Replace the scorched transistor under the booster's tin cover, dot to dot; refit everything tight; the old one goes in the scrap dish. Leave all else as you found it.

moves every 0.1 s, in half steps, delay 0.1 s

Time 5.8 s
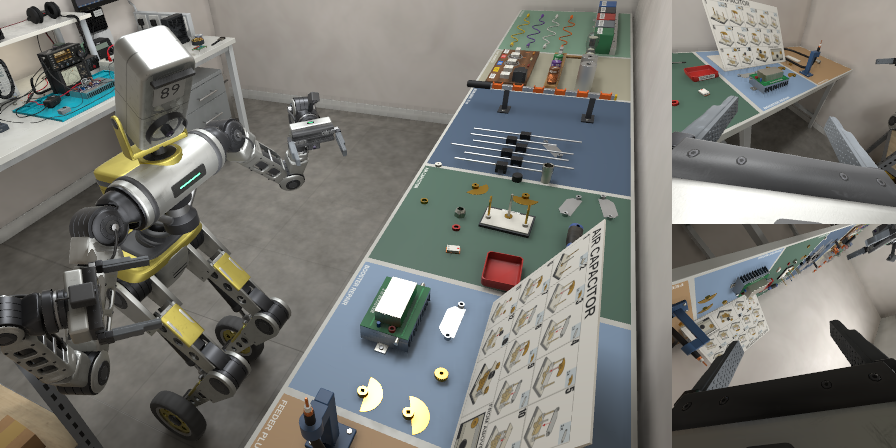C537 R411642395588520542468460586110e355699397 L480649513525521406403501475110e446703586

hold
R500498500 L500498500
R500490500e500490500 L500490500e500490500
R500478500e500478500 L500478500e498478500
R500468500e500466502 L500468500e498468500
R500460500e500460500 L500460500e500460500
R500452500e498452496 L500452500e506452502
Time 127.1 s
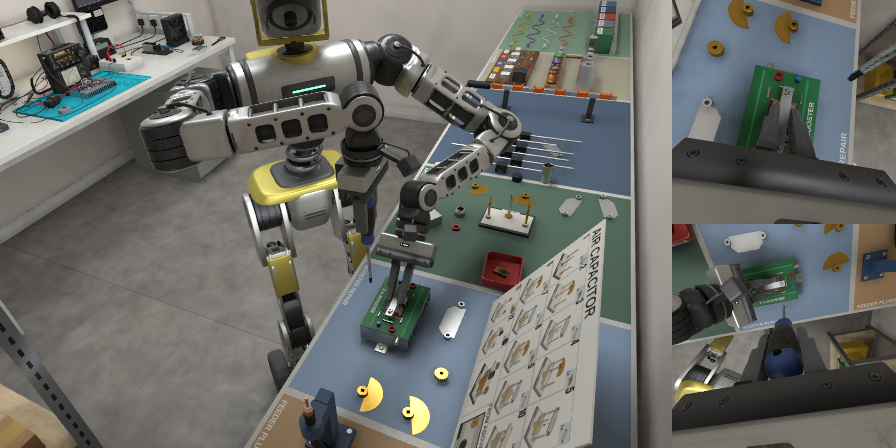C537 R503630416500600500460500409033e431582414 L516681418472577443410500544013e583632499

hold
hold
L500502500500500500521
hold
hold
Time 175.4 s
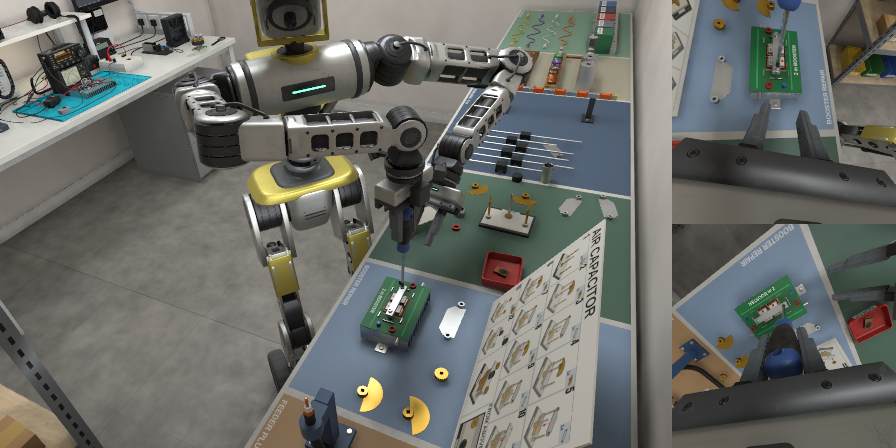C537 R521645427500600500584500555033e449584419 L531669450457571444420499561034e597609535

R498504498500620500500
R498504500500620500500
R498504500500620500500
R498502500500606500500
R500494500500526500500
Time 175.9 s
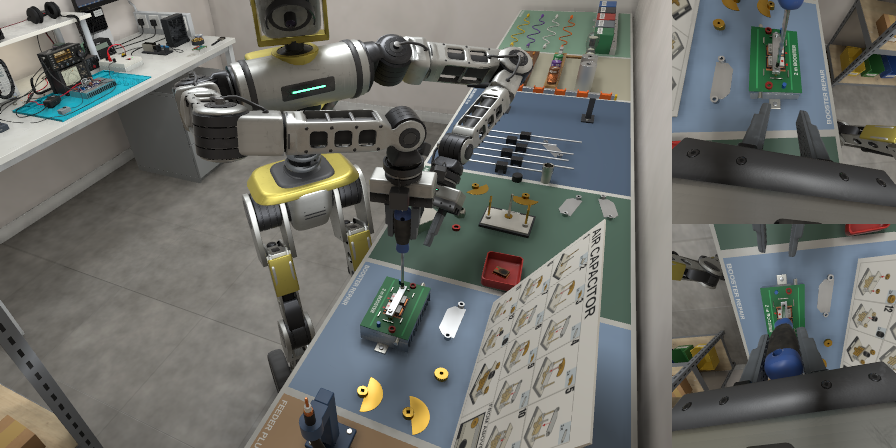C537 R520645427500600500588500453033e449581419 L531669450457571444420499561034e597609535

R500486500500440500500
R502488500500400500500
R502498500500394500500
R502504500500392500500
R502502500500392500500
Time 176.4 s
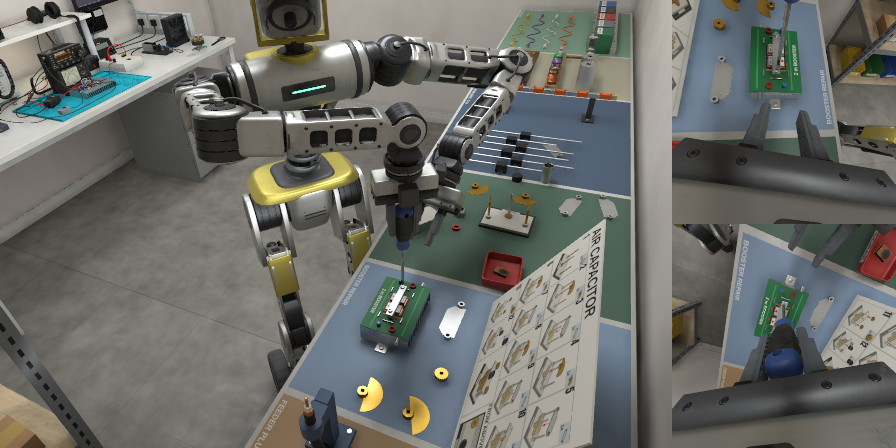C537 R520644427500600500598500522033e449583419 L531669450457571444420499561034e597609535

R502500500500392500500
R502500502500392500500
R502500502500392500500
R502498502500392500500
R500498502500392498500
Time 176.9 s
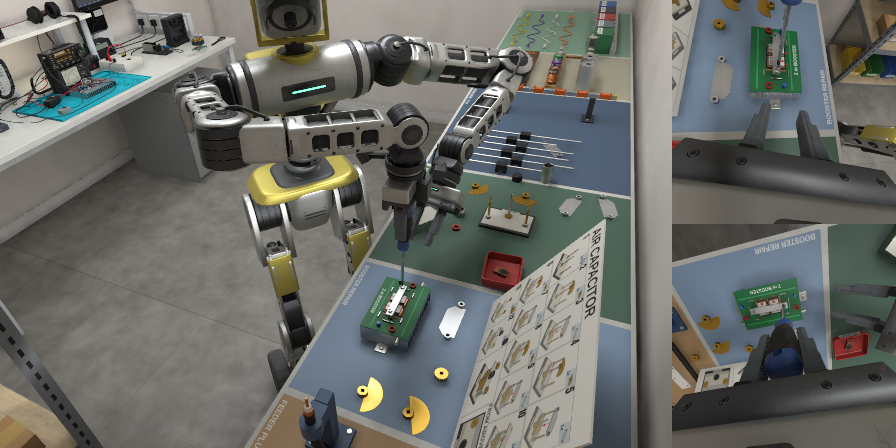C537 R521644427500600500522500598033e450586419 L532669450457571444420499561034e597609535

R500500502500392498500
R500500502500392500500
R500500502498392500500
R498500502498392500500
R498500502500392500500
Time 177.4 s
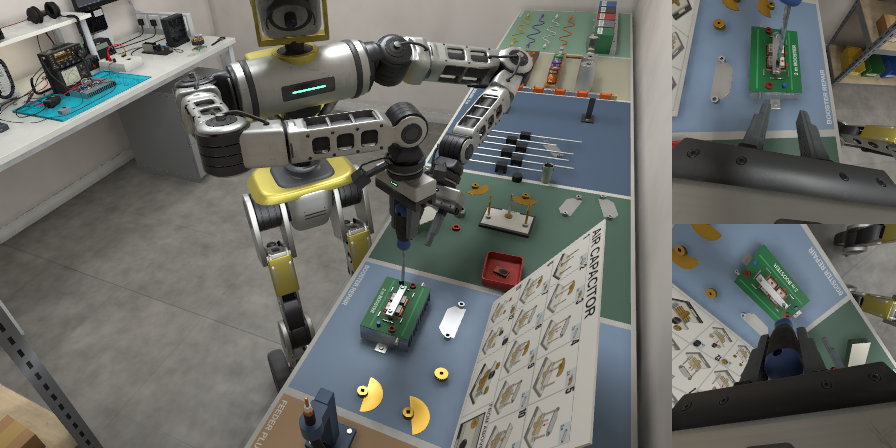C537 R521644428500600500428500569033e449588418 L532669450457571444420499561034e597609535

R498500502500392500500
R498500500500392500500
R498500500500392502500
R498498500500392502500
R498498500500392500500
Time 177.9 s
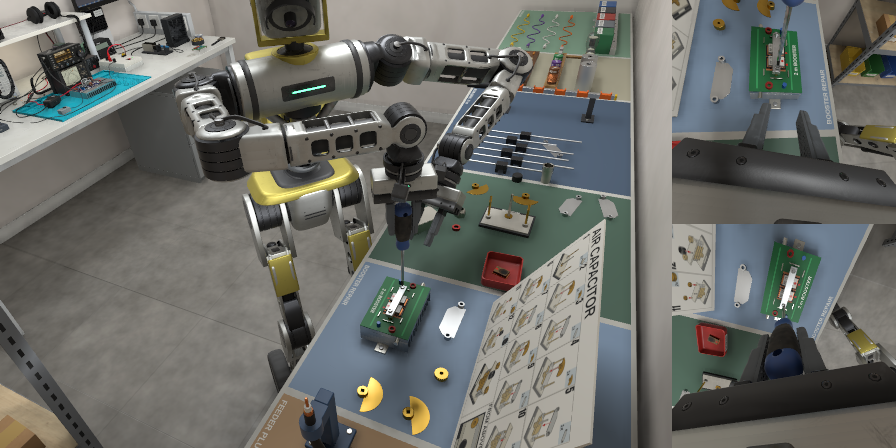C537 R520644428500600500403500474033e449590418 L531669450457571444420499561034e597609535

R498502498500392500500
R498508498500392500500
R498512498500400500500
R500510500500438500500
R500504500500478500500
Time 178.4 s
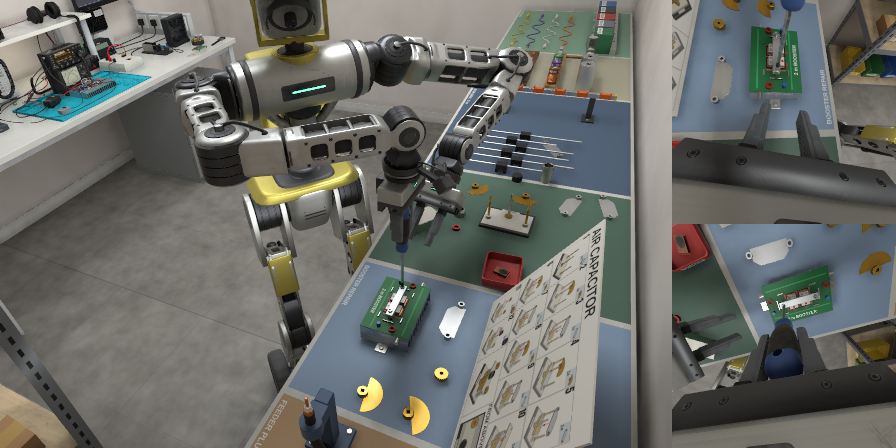C537 R520645428500600500458500409033e449592418 L531669450457571444420499561034e597609535

hold
hold
R500504500500552500500e498494500
R500504502500600500500
R502504502500618500500
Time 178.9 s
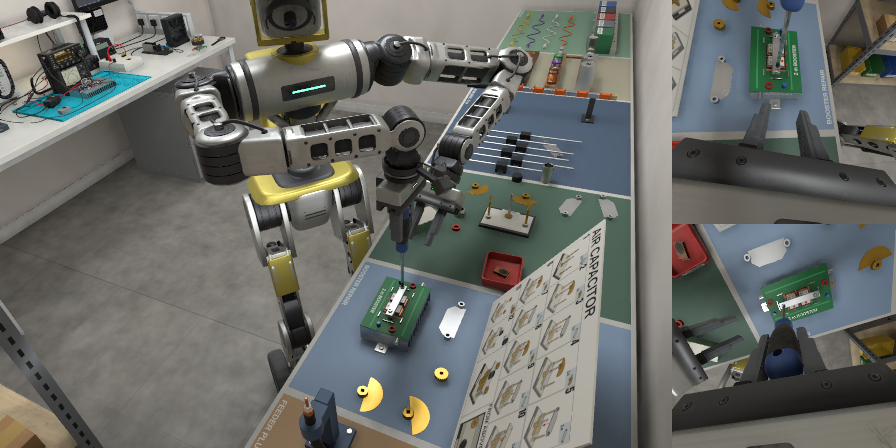C537 R520645428500600500430500429033e449591418 L531669450457571444420499561034e597609535

R502504502500620500500
R502504500500620500500
R502504500500620500500
R502504498500622500500
R502504498500622500500
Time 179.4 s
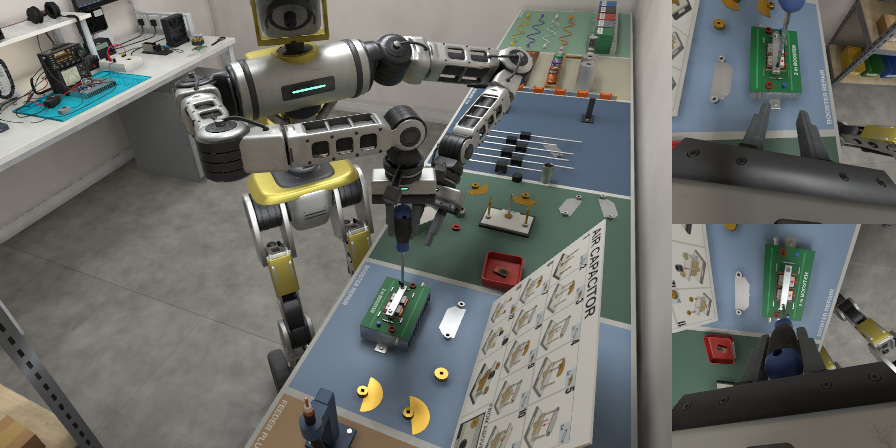C537 R521645428500600500405500532033e449590418 L531669450457571444420499561034e597609535

R502504498500620500500
R502504498500620500500
R502504498500620500500e502488502
R500504498500620500500
R500504496500620500500
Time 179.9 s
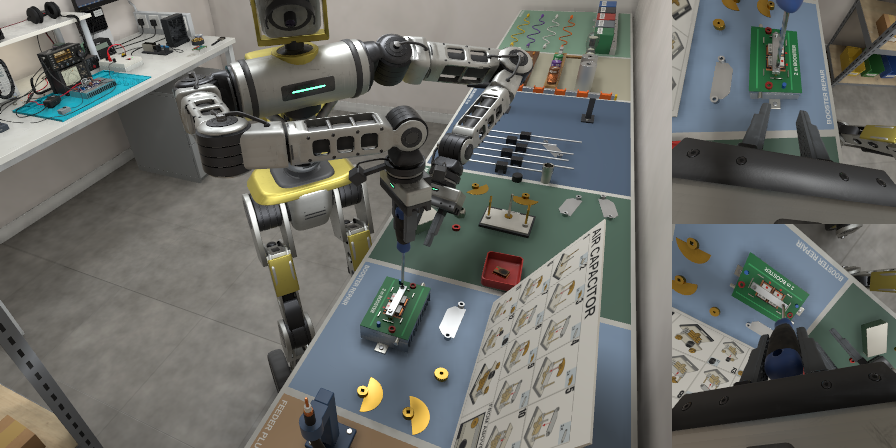C537 R521646428500600500487500599033e450587418 L531669450457571444420499561034e597609535

R500504496500620500500
R498504498500622500500
R498504498500622500500
R498504498500620500500
R498504498500620500500
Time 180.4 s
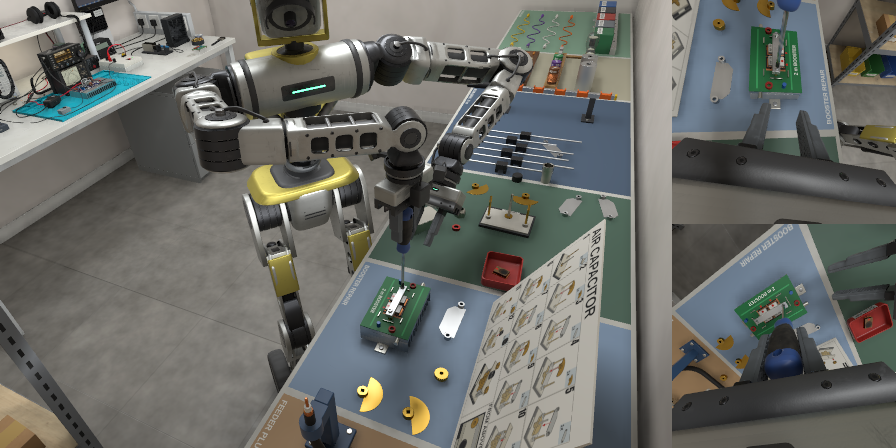C537 R521646427500600500577500564033e449586418 L531669450457571444420499561034e597609535

R498504498500620500500
R498504500500620500500
R498504500500620500500
R498502500500606500500
R498494500500526500500
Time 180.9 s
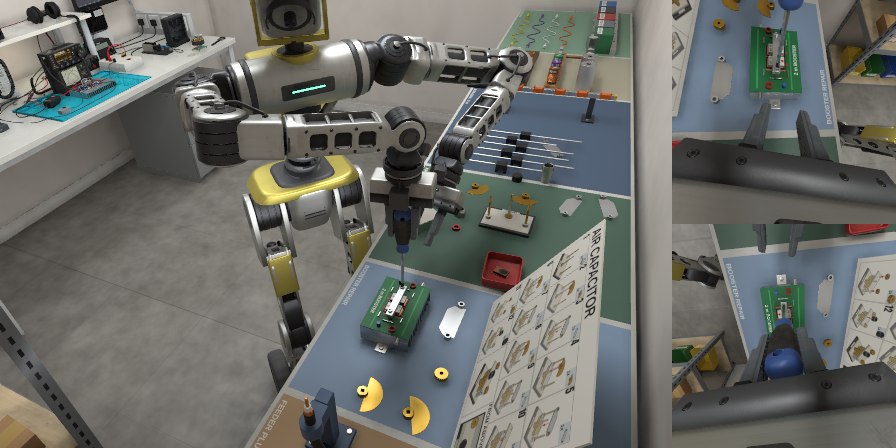C537 R520646427500600500588500453033e449583419 L531669450457571444420499561034e597609535

R500486498500440500500
R502488498500400500500
R502498500500394500500
R504502502500392500500
R502502502500392500500
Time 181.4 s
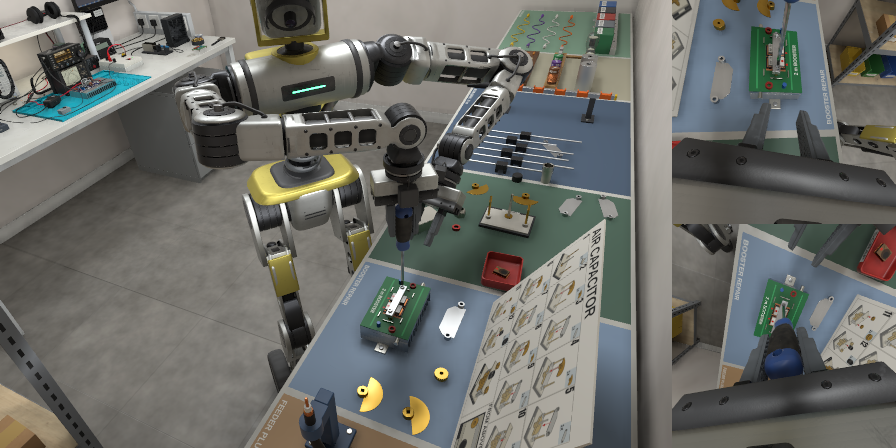C537 R521644427500600500595500532033e449585419 L531669450457571444420499561034e597609535

R502500502500392500500
R502500500498392500500
R502500500498392500500
R500500502500392500500
R500500504500392500500
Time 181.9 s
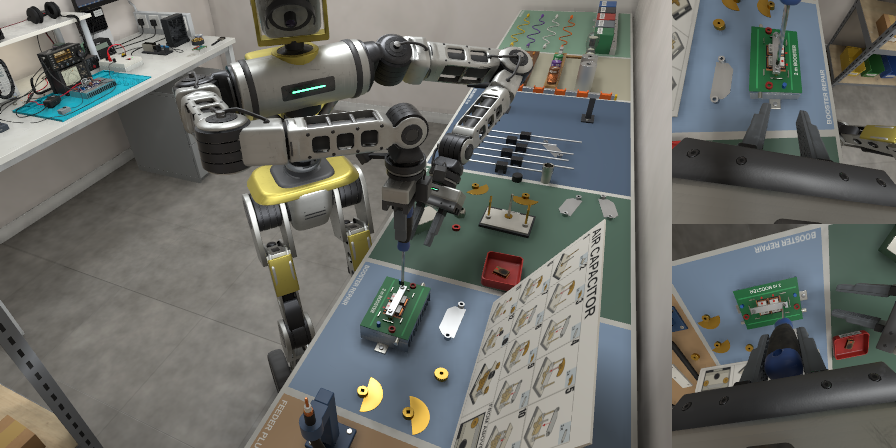C537 R521644427500600500522500598033e450587418 L532669450457571444420499561034e597609535

R500500502500392500500
R500500502500392500500
R500500502500392500500
R498500502500392500500
R498498502500392500500
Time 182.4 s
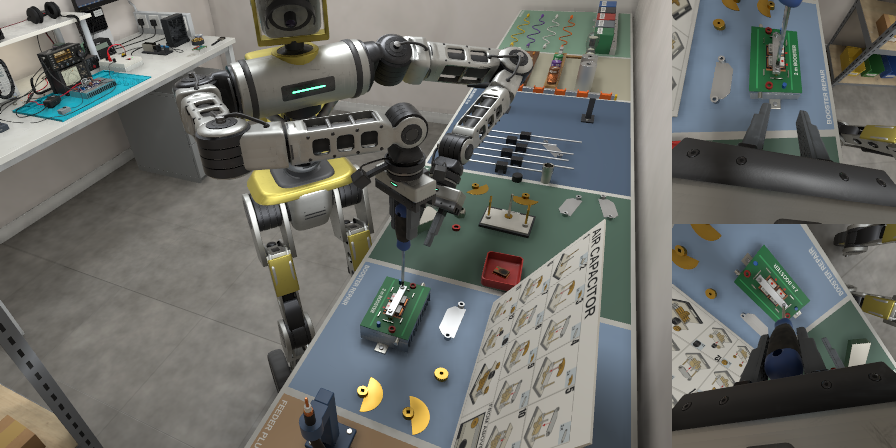C537 R521644428500600500428500569033e449589418 L532669450457571444420499561034e597609535

R498498502500392500500
R498500500500392500500
R498500500500392500500
R498500500500392500500
R498500500498392500500
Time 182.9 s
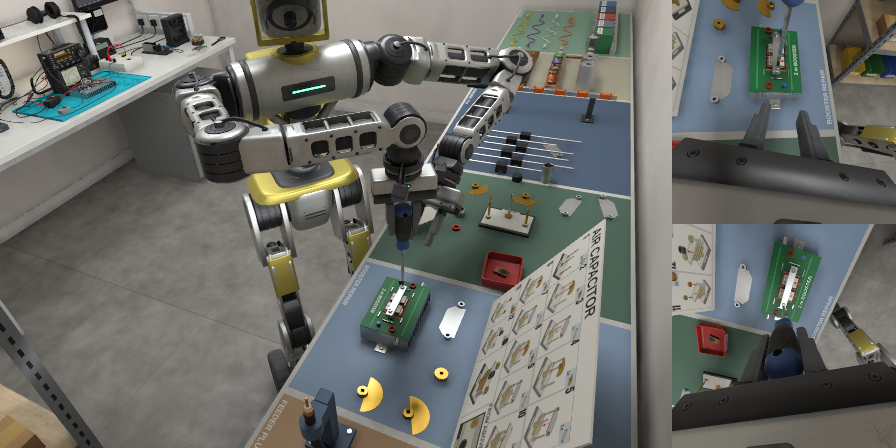C537 R520644428500600500401500485033e449590418 L531669450457571444420499561034e597609535

R498500498498392500500
R498506498500392500500
R498514498500400500500
R500510500500438500500
R500504500
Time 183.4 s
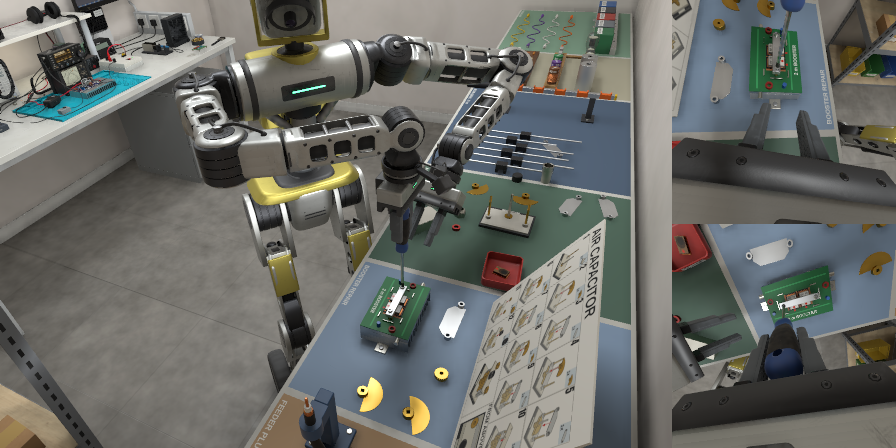C537 R520646428500600500456500410033e448592418 L531669450457571444420499561034e597609535

hold
hold
R500504502500550500500
R502504502500600500500
R502504502500618500500e506490502
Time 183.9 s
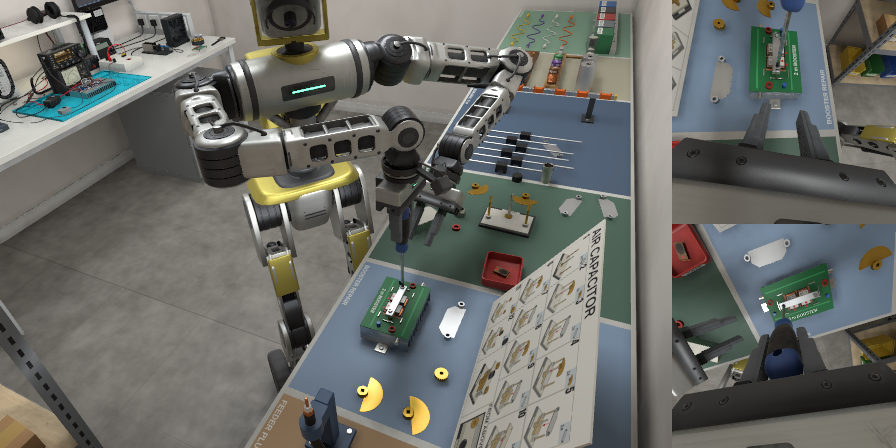C537 R520646428500600500430500429033e448592418 L531669450457571444420499561034e597609535

R502504500500620500500
R502504500502620500500
R502504500500620500500
R502504500500620500500
R502504498500622500500
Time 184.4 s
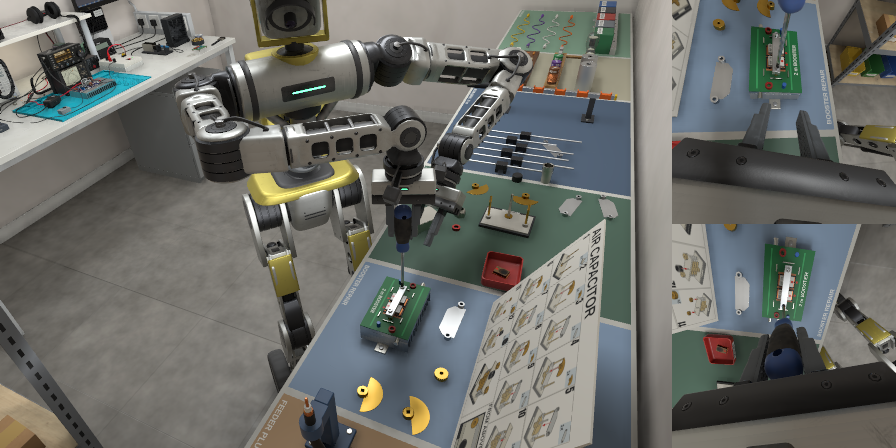C537 R520646428500600500402500521033e449590418 L531669450457571444420499561034e597609536

R502504498500622500500
R502504498500620500500
R502504498500620500500
R500504498500620500500
R500504498500620500500
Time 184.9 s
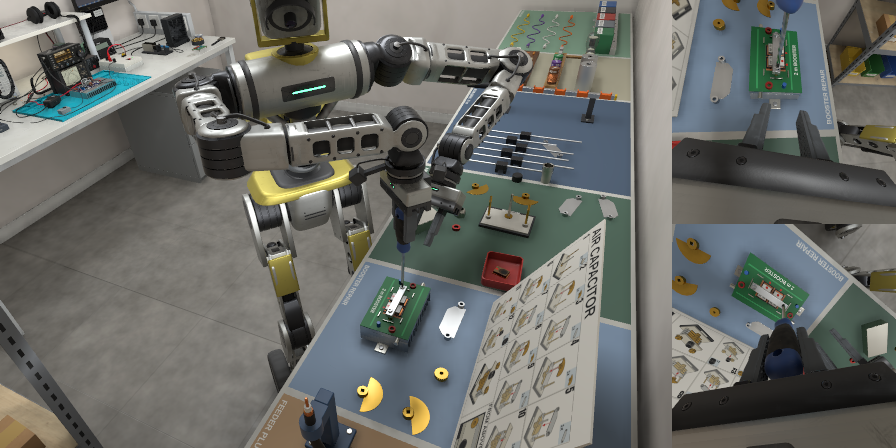C537 R521646428500600500487500599033e450589418 L531669450457571444420499561034e597609536

R500504496500622500500
R498504496500622500500
R498504498500620500500
R498504498500620500500
R498504498500622500500
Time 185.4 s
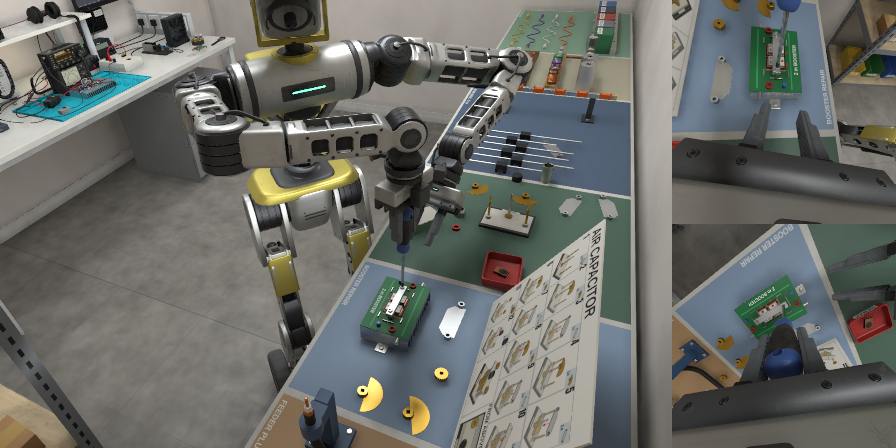C537 R521646427500600500584500555033e449587418 L531669450457571444420499561034e597609536

R498504498500622500500
R498504500500620500500
R498504500500620500500
R498502500500604500500
R498494500500522500500
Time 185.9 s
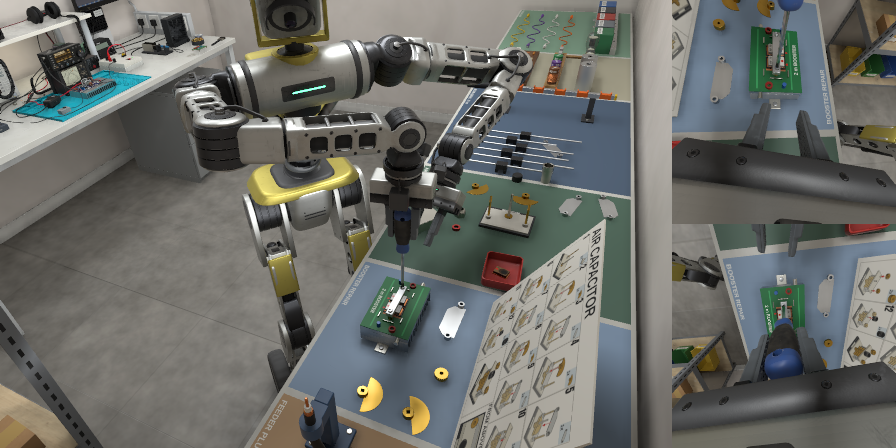C537 R520646427500600500588500453033e449585418 L531669450457571444420499561034e597609536

R500486500500434500500
R502488500500392500500
R502500500500384500500
R504502500500382500500
R504502500498382500500
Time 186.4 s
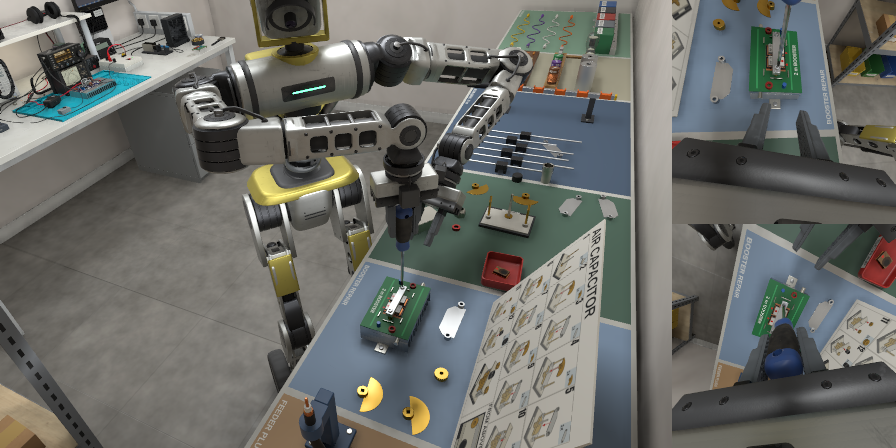C537 R521644427500600501592500539033e449587418 L531669450457571444420499561034e597609536

R502508502498384500500
R500514502500392500500
R500510500500432500500
R500504500500476500500
hold
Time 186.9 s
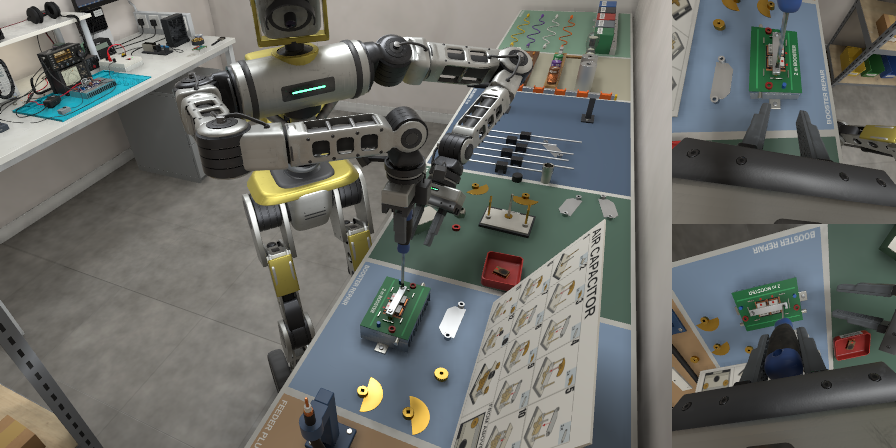C537 R521646427500600500541500591033e449589418 L531669450457571444420499561034e597609536

hold
R500504498500550500500
R498504498500600500500e498492500
R498504498500618500500
R498504498500620500500
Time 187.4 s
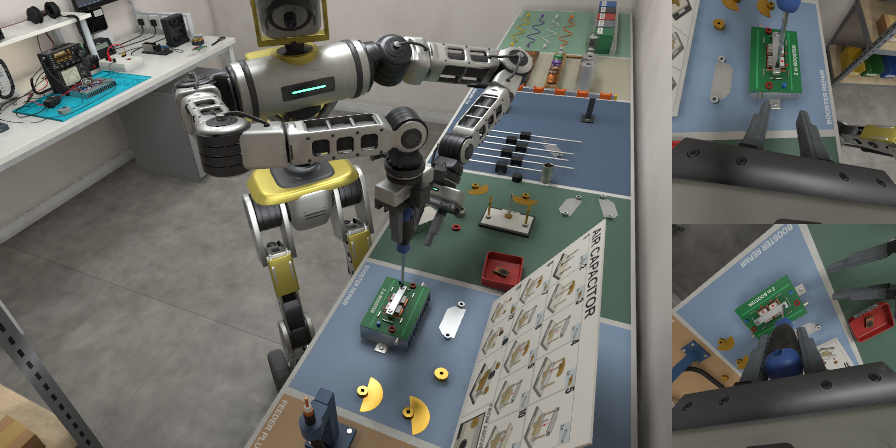C537 R521646427500600500578500563033e449588418 L531669450457571444420499561034e597609535

R498504498500620500500
R498504500500620500500
R496504500500620500500
R498502500500604500500
R498492500500526500500
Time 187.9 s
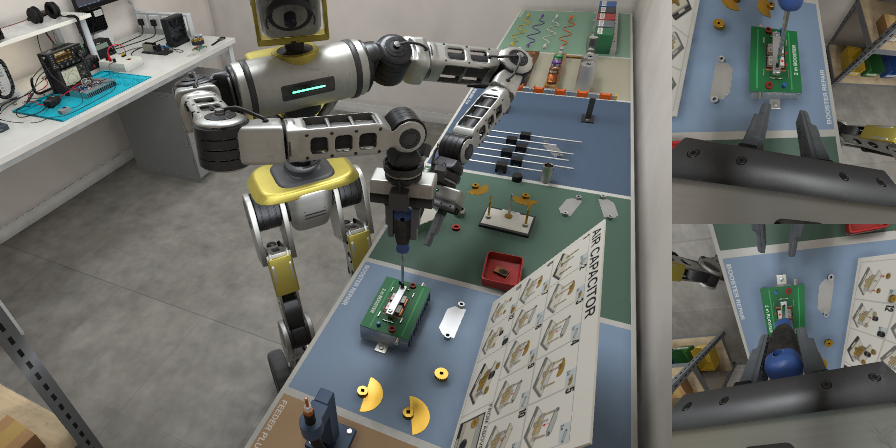C537 R520646427500600500588500453033e449586418 L531669450457571444420499561034e597609535

R500478498500440500500
R500476498500400500500
R500484496500394500500
R499494492500392500500
R497498490500392500500
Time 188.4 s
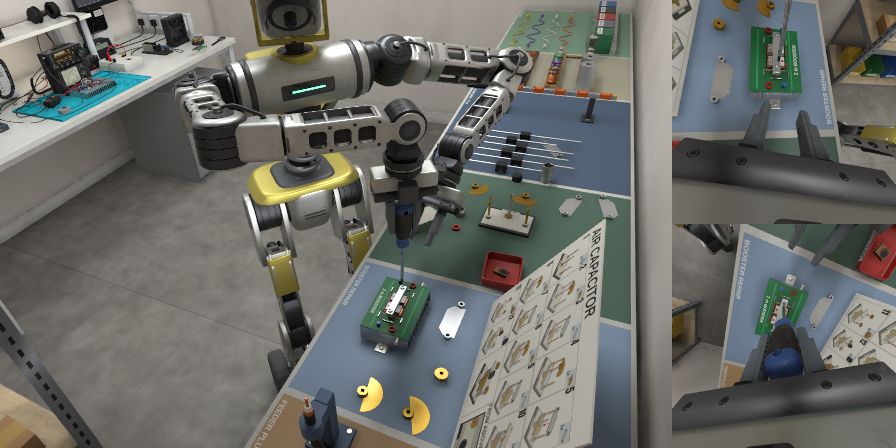C537 R520642426500600500598500521033e449585418 L531669450457571444420499561034e597609535

R495500486500392500500
R493500483500392500500
R491500483500392500500
R491500481500392500500
R490500479500392500500
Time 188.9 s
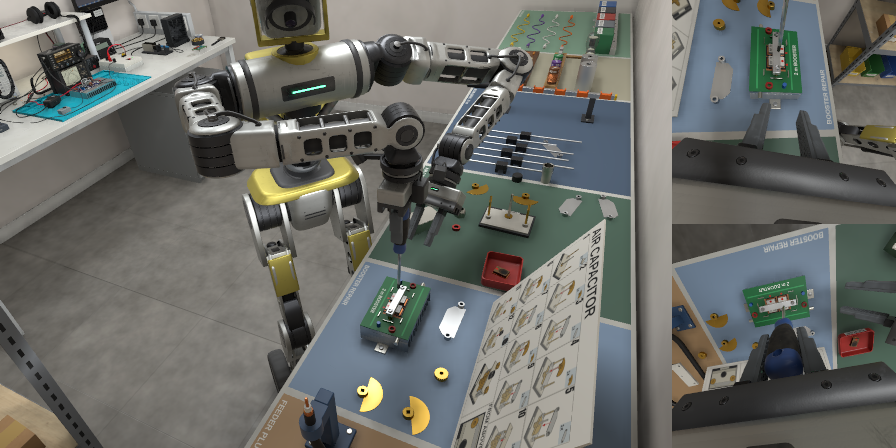C537 R518642422500600500532500595033e447587417 L532669450457571444420499561034e597609535

R490500479500392498500
R490500481500392498500
R488500481498392500500
R488498481498392500500
R490498481500392500500
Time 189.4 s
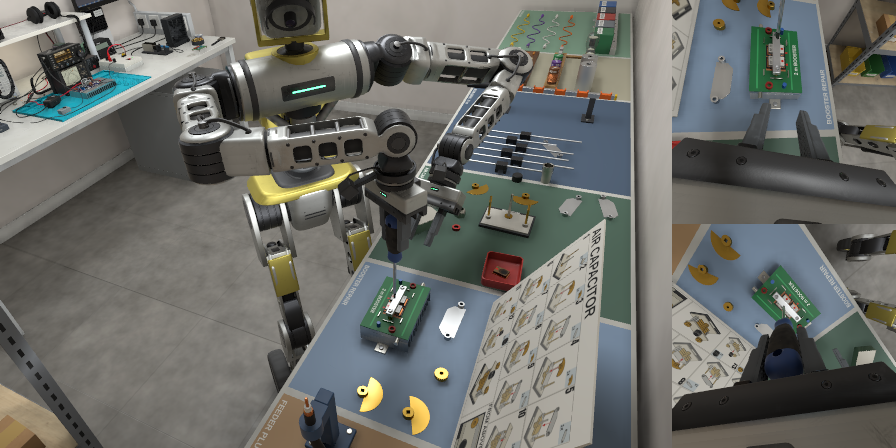C537 R515642416500600500436500577033e443589416 L532669450457571444420499561034e597609535

R490500481500392502500
R489500485500392500500
R491500489500392500500
R495500492500392500500
R497506494500392500500
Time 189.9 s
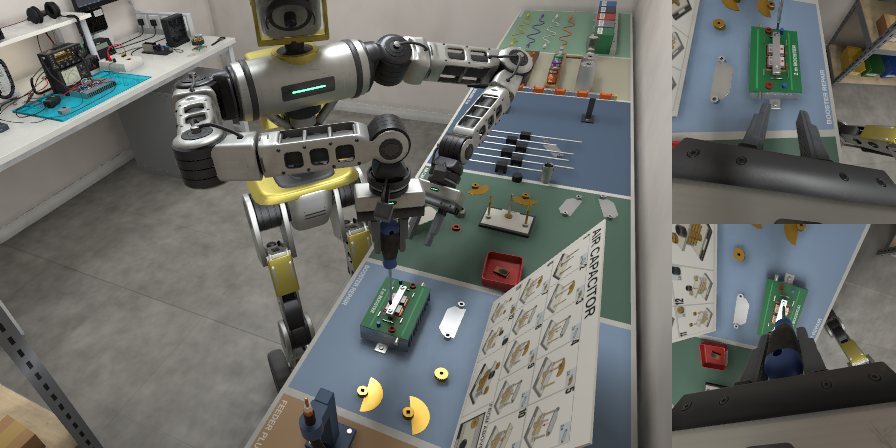C537 R513642412500600500403500475033e441591415 L531669450457571444420499561034e597609535

R496514496498392500500
R498518498498392500500
R498516498500398500500
R500510500500436500500
hold
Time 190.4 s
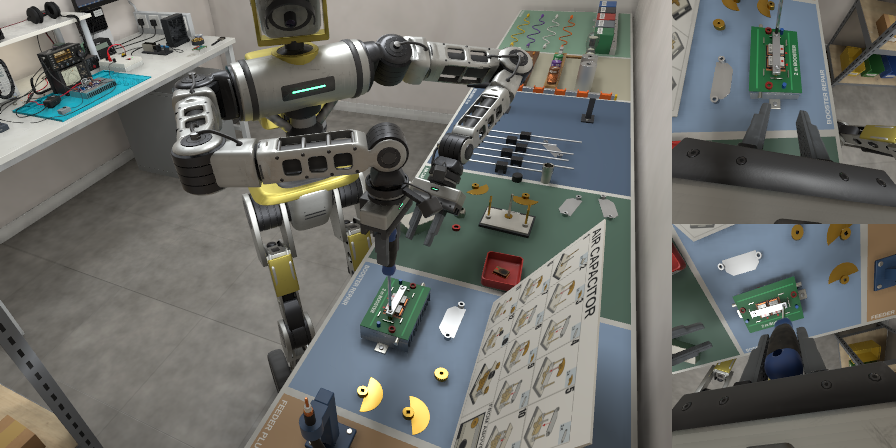C537 R512645412500600500458500409033e440593415 L531669450457571444420499561034e597609535

hold
hold
R500506500500550500500
R502506500500600500500
R502506500500618500500e504496500
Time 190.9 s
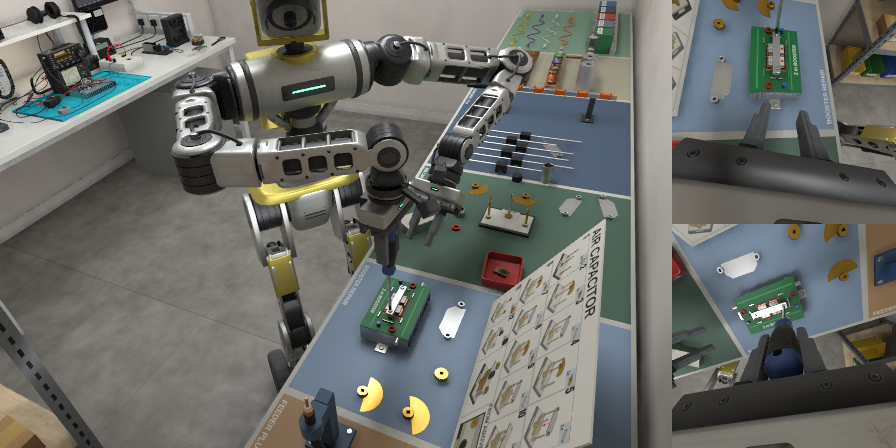C537 R512645412500600500430500429033e440593415 L531669450457571444420499561034e597609535

R502506500500620500500
R502506500500620500500
R502506500500620500500
R502506500500620500500
R502506498500622500500
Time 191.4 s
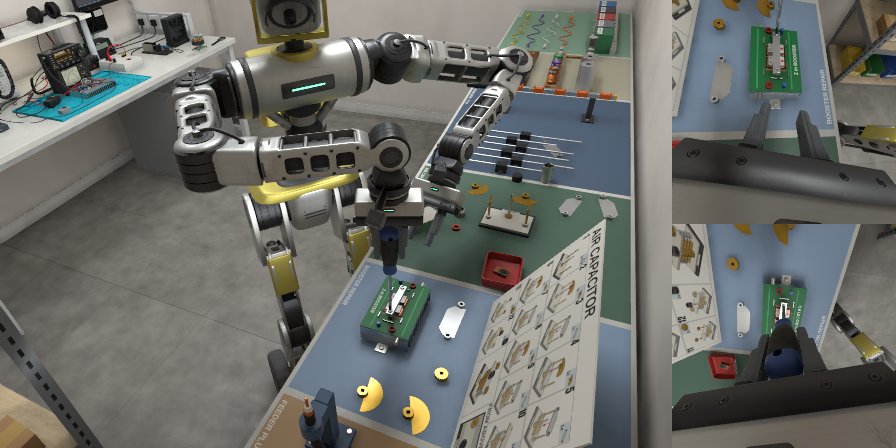C537 R513645412500600500402500521033e441592415 L531669450457571444421499561034e597609535

R502506498500622500500e500492502
R502504498500620500500
R500504498500620500500
R500504498500620500500
R500504498500620500500
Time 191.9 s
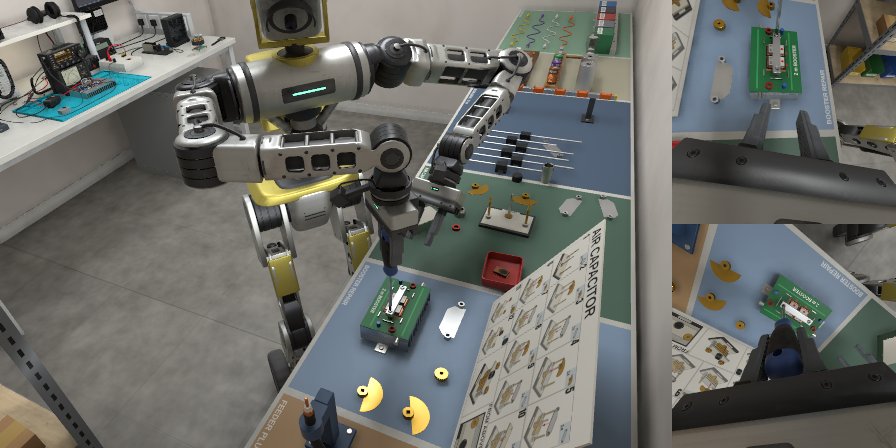C537 R513645411500600500477500597033e441591415 L532669450457571444420499561034e597610536

R500504498500620500500
R500504498500620500500
R498504498500620500500
R498504498500620500500
R498504498500620500500
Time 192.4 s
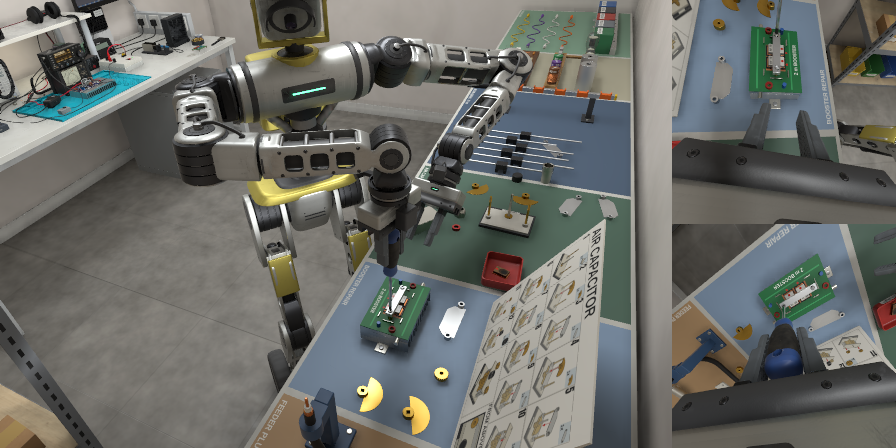C537 R513645411500600500584500554033e441589415 L531669450457571444420499561034e597610536

R498504498500620500500
R498504500500618500500
R498504500500620500500
R498502500500604500500
R500494500500524500500
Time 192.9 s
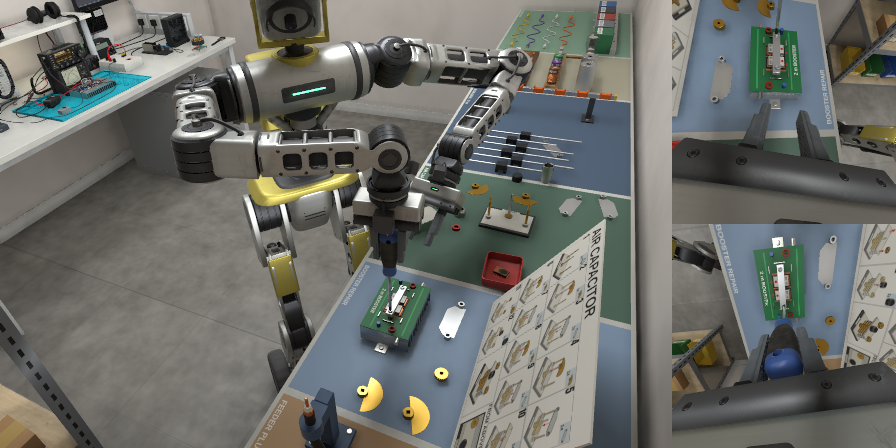C537 R512645411500600500588500452033e440588415 L531669450457571444420499561034e597610536

R500486498500440500500
R502488498500402500500
R502498500500394500500
R502502502500392500500
R502500502500392500500
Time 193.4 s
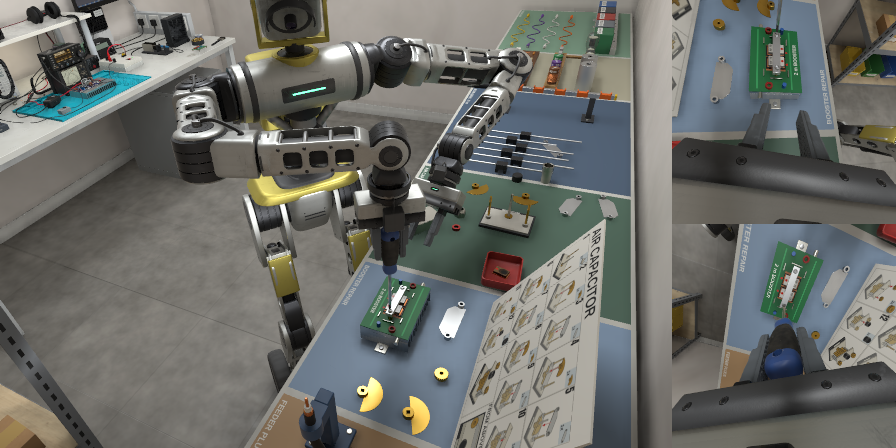C537 R513644411500600500598500521033e441588415 L531669450457571444420499561034e597610536

R502500502498392500500
R502500500498392500500
R502500502500392500500
R502500502502392500500
R500500502500392500500
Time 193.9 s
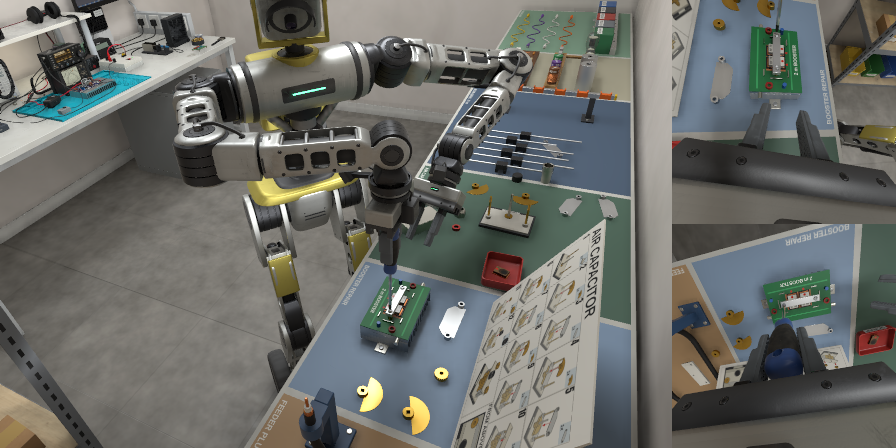C537 R513644411500600500523500597033e441590415 L531669450457571444420499561034e597610536

R500500502500392500500
R500500502500392500500
R500500502500392500500
R498500502500392500500
R498498502500392500500
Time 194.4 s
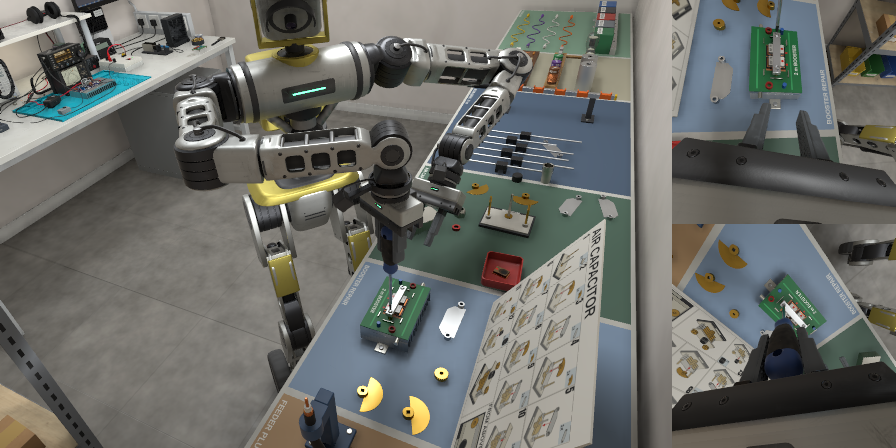C537 R513644412500600500428500570033e441591415 L532669450457571444420499561034e597610536

R498498502500392500500
R498500500500392500500
R498500500500392500500e498494500
R498500500500392500500
R498500500500392500500
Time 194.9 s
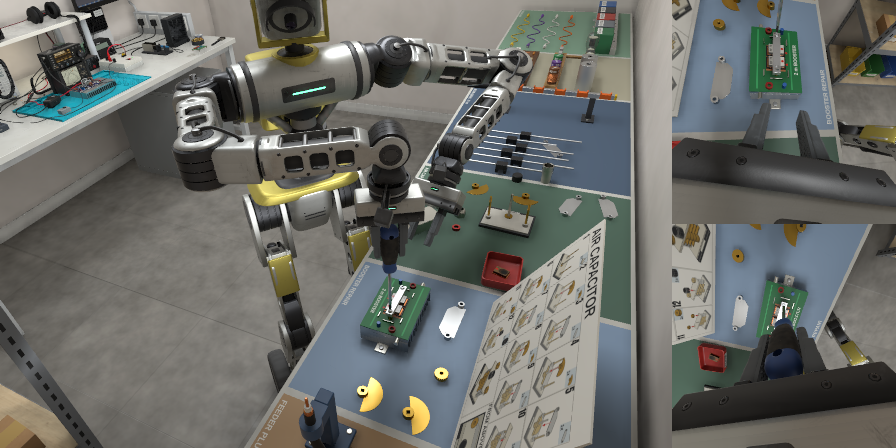C537 R512644412500600500401500485033e441591415 L531669450457571444420499561034e597610536

R498502500500392500500
R498506498500392500500
R498512498498400500500
R498510498498438500500
R500504500500478500500
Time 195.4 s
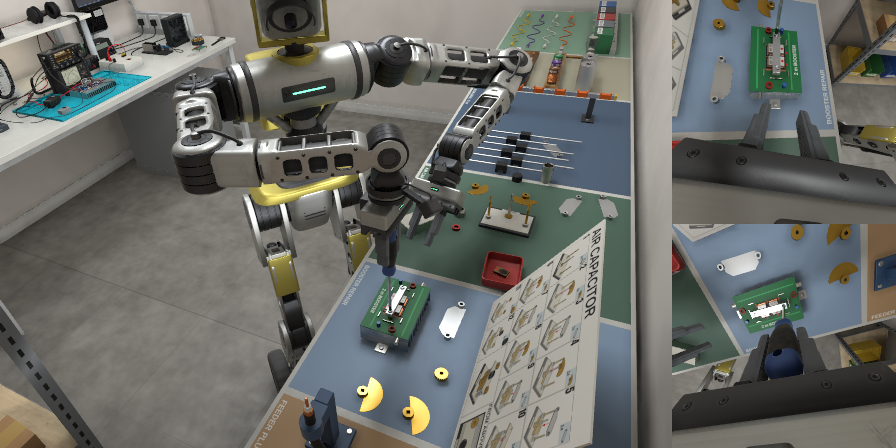C537 R512645412500600500457500410033e440593415 L531669450457571444420499561034e597610536

hold
R500504500
R500504500500508500500
R500504500500550500500
R502504500500596500500
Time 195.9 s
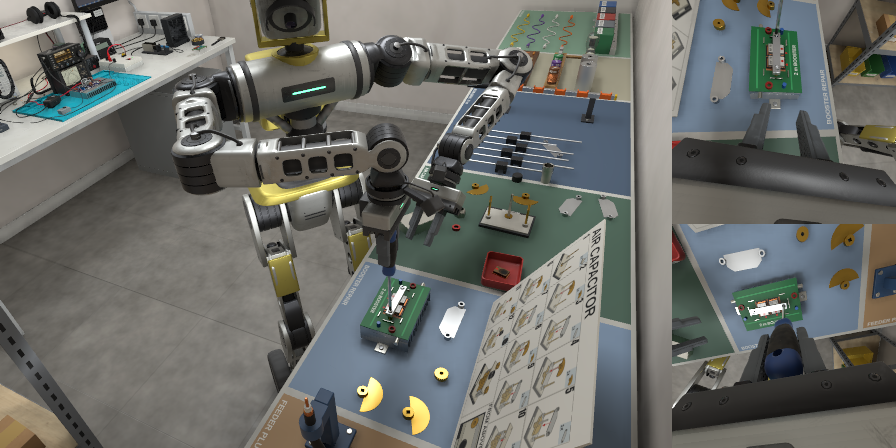C537 R512645412500600500446500416033e440593415 L531669450457571444420499561034e597610536

R502504500500616500500
R502504500500620500500
R502504500500620500500
R502504500500620500500
R502504500500622500500
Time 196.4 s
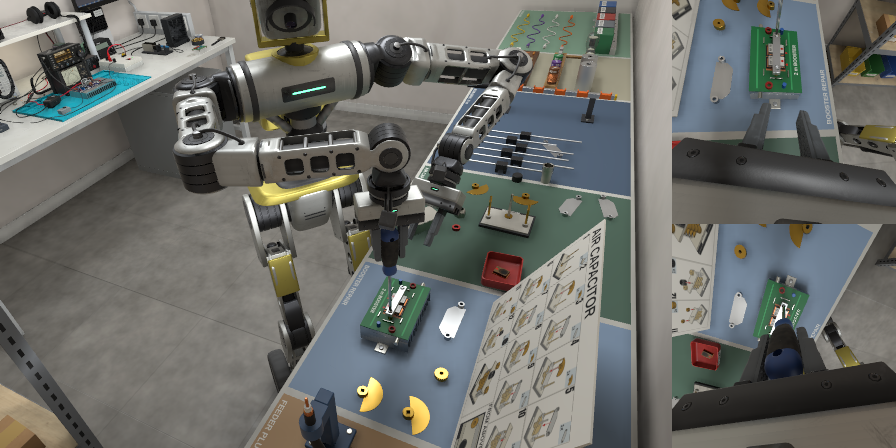C537 R513645412500600500400500510033e441592415 L531669450457571444420499561034e597610536

R502504498500622500500
R502504498500620500500
R502504498500620500500
R500504498500620500500
R500504498500622500500
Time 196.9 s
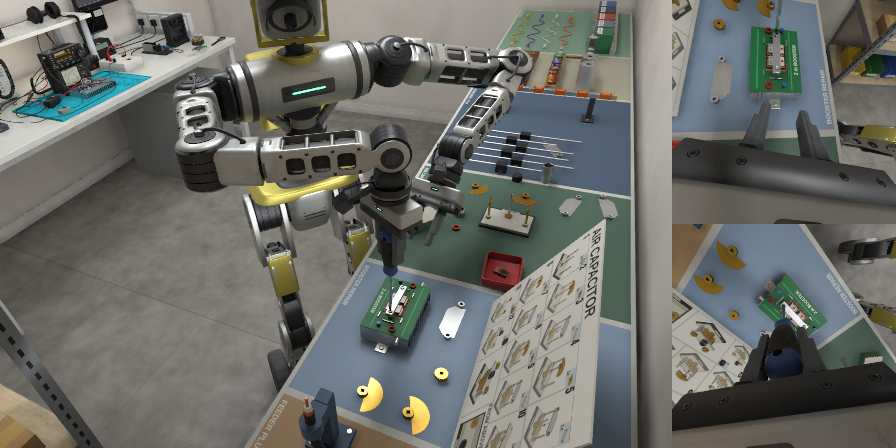C537 R513645411500600500465500594033e441592415 L531669450457571444420499561034e597610536

R500504498500622500500
R500504498500620500500
R500504498500620500500
R498504498500622500500
R498504498500622500500
